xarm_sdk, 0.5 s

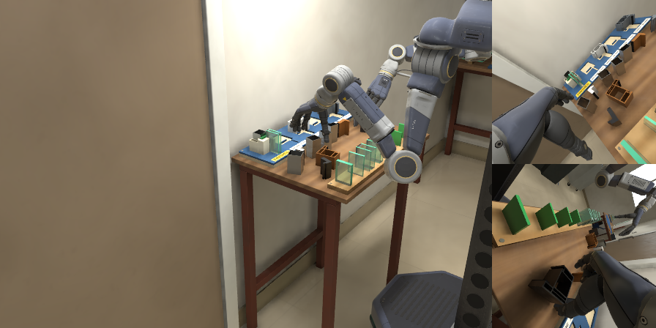R 446 -149 77, 38 16 -91, -39 92 0, 56, tips 15 -2 125, 15 95 126, 6 43 74, -10 40 66, -22 39 60. L 388 338 178, 0 0 -100, -97 26 0, 96, tips 15 12 123, 21 -106 124, 4 -106 125, -13 -107 122, -28 -104 102. Base. Camera -464 1627 880, 59 -66 -46, -76 -65 -3
right.set_servo_cartesian([445.8, -148.7, 76.8, 179.9, 24.1, -156.9])
right.set_gripper_position(497)
right.move_thumb(15.0, -1.7, 124.5)
right.move_index(15.1, 95.5, 125.6)
right.move_middle(6.4, 43.4, 73.9)
right.move_ring(-10.0, 40.0, 65.8)
right.move_little(-21.6, 38.6, 59.7)
left.set_servo_cartesian([388.0, 338.0, 178.1, 179.9, -0.3, -104.9])
left.set_gripper_position(850)
left.move_thumb(15.1, 12.0, 123.1)
left.move_index(21.1, -105.7, 124.2)
left.move_middle(4.0, -106.2, 125.3)
left.move_ring(-12.5, -106.9, 121.5)
left.move_little(-28.1, -104.4, 102.2)
base.move(0.0, 0.0, 0.0)

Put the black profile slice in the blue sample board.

right.set_servo_cartesian([447.0, -147.7, 53.7, 180.4, 23.8, -156.7])
right.set_gripper_position(487)
right.move_thumb(15.0, 1.3, 125.0)
right.move_index(15.1, 93.0, 126.1)
right.move_middle(6.4, 43.5, 73.7)
right.move_ring(-10.0, 39.9, 65.9)
right.move_little(-21.1, 39.2, 59.3)
left.set_servo_cartesian([387.8, 338.0, 178.2, 179.9, -0.3, -104.9])
base.move(-0.1, 0.1, 0.0)
